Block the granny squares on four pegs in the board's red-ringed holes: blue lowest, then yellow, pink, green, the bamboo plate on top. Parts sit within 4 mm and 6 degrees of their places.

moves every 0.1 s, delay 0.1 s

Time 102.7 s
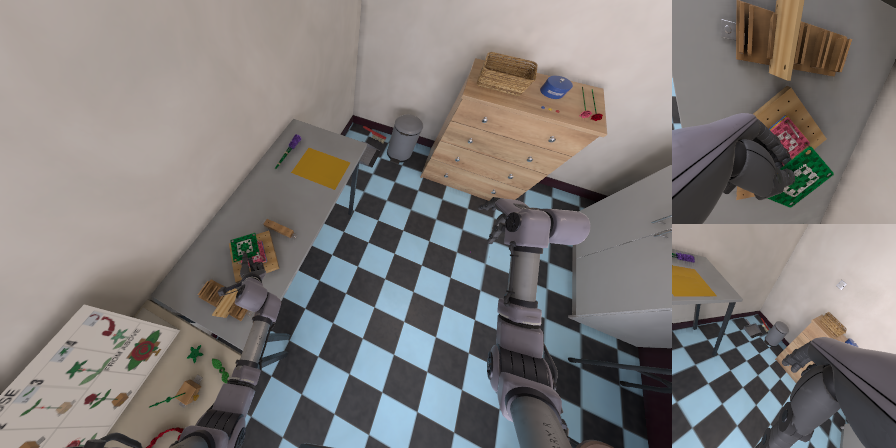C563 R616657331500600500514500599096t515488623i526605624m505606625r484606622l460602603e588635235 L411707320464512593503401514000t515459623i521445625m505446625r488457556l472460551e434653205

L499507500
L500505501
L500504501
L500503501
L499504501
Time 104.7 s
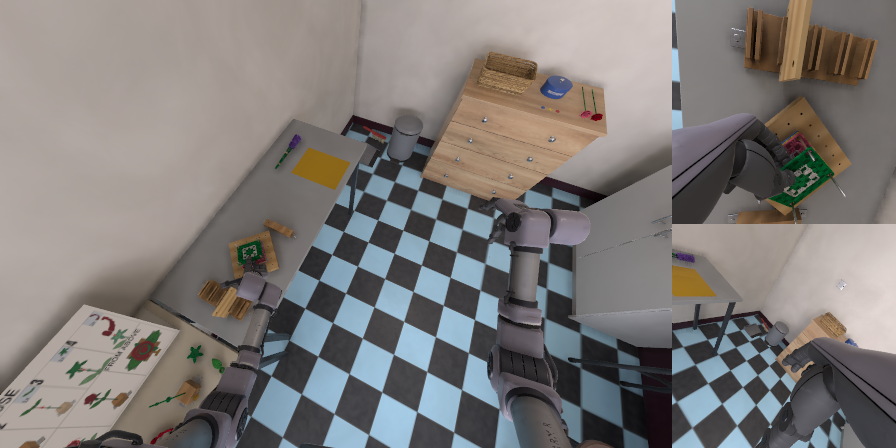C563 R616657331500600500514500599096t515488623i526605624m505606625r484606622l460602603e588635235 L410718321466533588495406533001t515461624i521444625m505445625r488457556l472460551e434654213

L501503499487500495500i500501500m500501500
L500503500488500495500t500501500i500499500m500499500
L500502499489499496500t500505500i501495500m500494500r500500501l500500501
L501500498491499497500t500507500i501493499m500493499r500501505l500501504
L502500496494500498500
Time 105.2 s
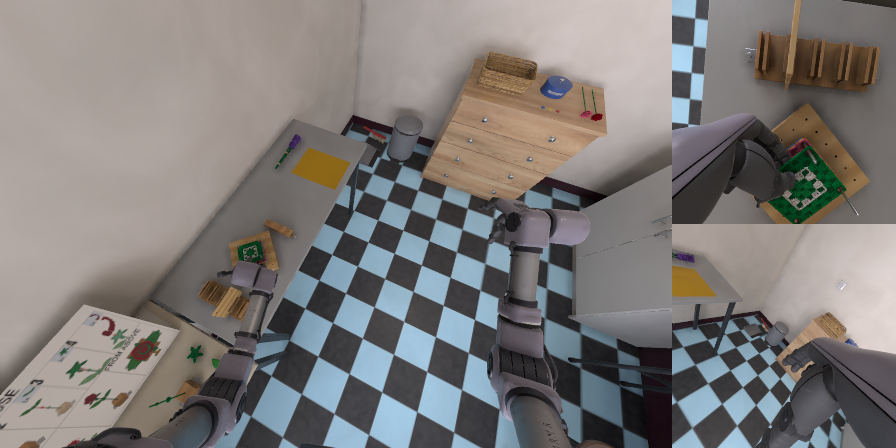C563 R616657331500600500514500599096t515488623i526605624m505606625r484606622l460602603e588635235 L411720320469553579488416552006t515463624i521442625m505442625r488457556l472460551e432653220

L502501494t500503501i500498500m500498500r500501505l500501505
L503503492r500501505l500501504
L504503491r500501505l500501504
L505498488r500501504l500501502
L505491484l500501501
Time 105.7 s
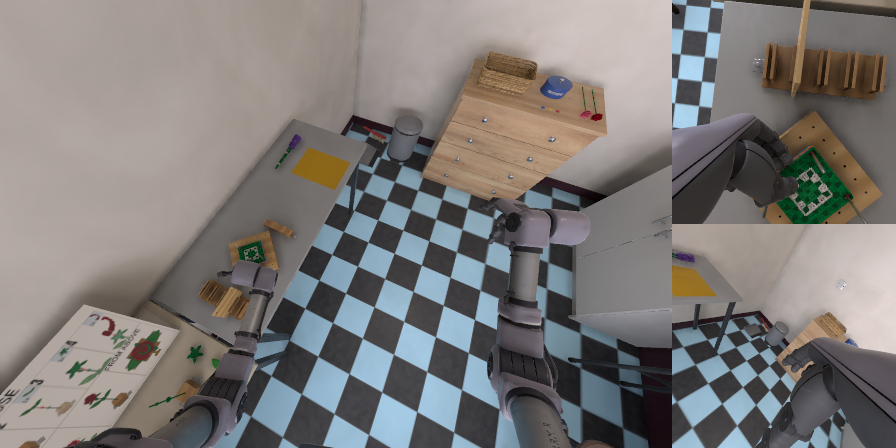C563 R616657331500600500514500599096t515488623i526605624m505606625r484606622l460602603e588635235 L412721317470558576486419557016t515469624i522437625m505437625r489459563l473461558e433654219

L504482482499498499500
L500476482496496496500
L492473481491490490500
L486473479486483485500
L482474478483480482500
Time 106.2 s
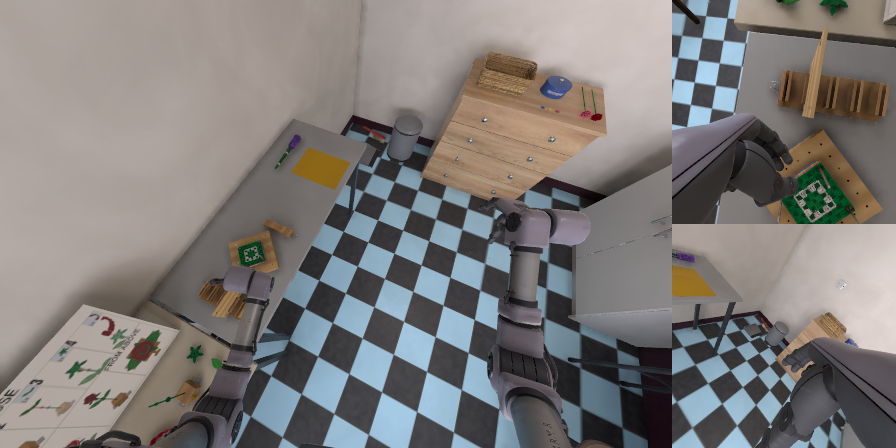C563 R616657331500600500514500599096t515488623i526605624m505606625r484606622l460602603e588635235 L413711307469565570477424560016t515469625i522437625m505437625r489460566l473462559e430653211

L481476478481480481500
L480480477481480481500
L479484477481480481500
L478490476481480481500
L479494477481480481500
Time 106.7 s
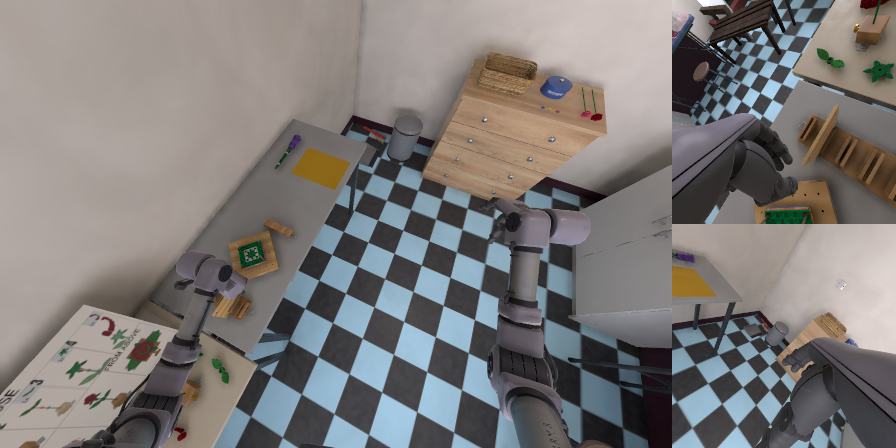C563 R616657331500600500514500599096t515488623i526605624m505606625r484606622l460602603e588635235 L404702295474589538438455564016t515469625i522437625m505437625r489460566l473462559e397644216

L480497478482481482500
L482499481484482483500
L487505488489487488500
L493509493494493494500
L498507497
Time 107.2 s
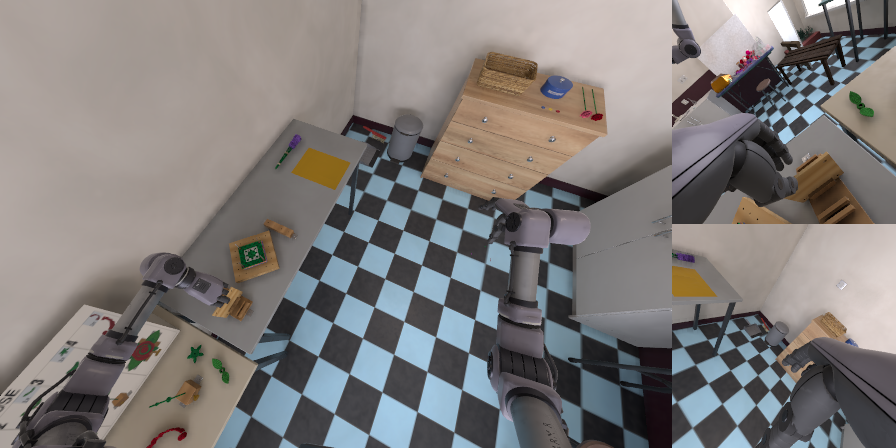C563 R615657331500600500514500599096t515488623i526605624m505606625r484606622l460602603e588635235 L395701282498600502411498545016t515469625i522437625m505437625r489460566l473462559e375628219

hold
L499500500500500500500
hold
hold
L499510500500502500500m500501500
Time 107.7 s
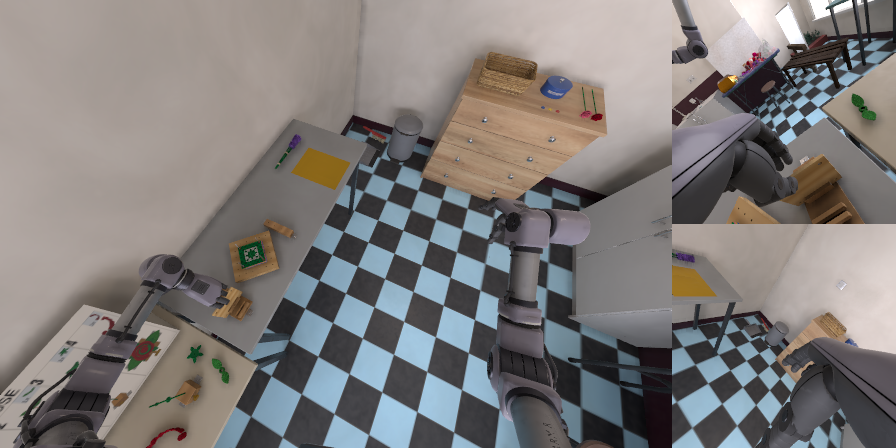C563 R616657331500600500514500599096t515488623i526605624m505606625r484606622l460602603e588635235 L394702281500600500410500543016t515469625i522437625m505437625r489460566l473462559e376628219

L499518500500503500500t500498500
L501519500t500497499
L500515500500501500500t501490497i500503499m500503499r500500498l500500499
L500508500t500497500i500502500m500502500r500501500l500500501
L500503500t500498501i500503501m500504501l500500501
